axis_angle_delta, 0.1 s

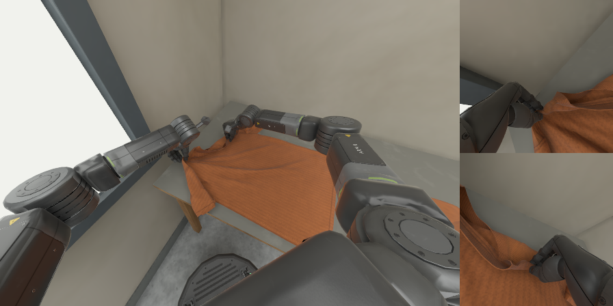R 623 -293 19, 2 0 -100, 96 28 2, 0, tips 15 38 125, 22 50 126, 4 50 126, -13 47 121, -28 49 109. L 553 -48 63, -10 -5 -99, -90 -43 11, 0, tips 14 -40 125, 22 -52 126, 4 -52 126, -12 -48 122, -28 -49 109. Base. Head -25 46. Camera 88 -36 575, 59 -29 -75, -42 -91 2

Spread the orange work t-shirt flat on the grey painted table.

right position: 0.0 0.1 0.3; rotation: 0.55 0.77 0.34 0.1; thumb: 0.4 3.3 -1.6; index: -0.3 -1.9 -0.9; middle: 0.1 -1.0 -0.5; ring: 0.0 0.0 0.0; little: 0.0 0.0 0.0
left position: 0.0 0.0 0.0; gripper: 0.0; thumb: 0.5 -3.3 -1.6; index: -0.3 1.9 -0.9; middle: 0.1 1.0 -0.5; ring: 0.0 0.0 0.0; little: 0.0 0.0 0.0
base: 0.0 0.0 0.0
head: -0.1 0.0
